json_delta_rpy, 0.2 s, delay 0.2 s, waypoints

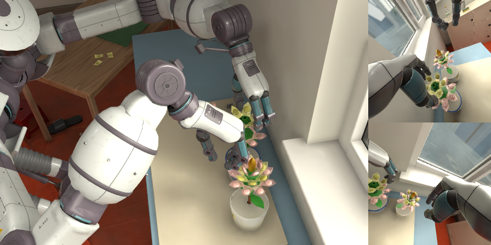R 766 -373 362, 0 0 -100, 97 -26 0, 19, tips 21 39 153, 30 77 155, 5 78 155. L 851 -166 284, 2 -5 -100, -50 86 -5, 68, tips 21 -12 153, 30 -103 155, 6 -97 155. Camera 745 -969 1100, -6 69 -72, 100 2 -7

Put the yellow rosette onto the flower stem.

{"right": {"position": {"x": -0.5, "y": -0.5, "z": -0.1}, "rotation": {"roll": -0.2, "pitch": -0.2, "yaw": 0.0}, "thumb": {"thumb_x": 0.2, "thumb_y": 0.1, "thumb_z": -0.7}, "index": {"index_x": 0.0, "index_y": -0.1, "index_z": 0.0}, "middle": {"middle_x": 0.0, "middle_y": -0.1, "middle_z": 0.0}}, "left": {"position": {"x": 0.0, "y": 0.0, "z": -36.0}, "rotation": {"roll": -0.3, "pitch": -0.3, "yaw": -0.4}, "grip": 0.45, "thumb": {"thumb_x": -0.1, "thumb_y": -5.7, "thumb_z": -0.1}, "index": {"index_x": -0.2, "index_y": 5.3, "index_z": -0.1}, "middle": {"middle_x": 0.1, "middle_y": 0.0, "middle_z": -0.2}}}
